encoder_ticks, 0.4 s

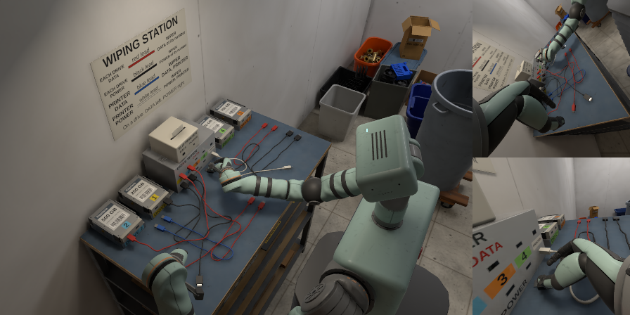R joints 45 4 -19 63 -14 -92 170, 670 -191 37, 83 -1 -56, -1 -100 0, 14, tips 13 20 105, 13 57 106, 6 36 62. L joints 33 51 16 117 135 -136 22, 416 314 233, 15 7 -99, -42 91 0, 11, tips 13 -23 104, 13 -56 105, 5 -37 62. Torso joints 289. Base. Camera 36 626 1132, 38 -59 -71, -84 -54 0
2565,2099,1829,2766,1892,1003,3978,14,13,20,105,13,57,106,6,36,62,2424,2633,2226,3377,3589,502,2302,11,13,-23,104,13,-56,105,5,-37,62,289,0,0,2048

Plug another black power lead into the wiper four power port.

2569,2100,1830,2760,1893,1007,3977,0,13,30,104,13,48,105,5,36,62,2424,2633,2226,3377,3589,502,2302,11,13,-23,104,12,-56,105,5,-37,62,289,0,0,2048
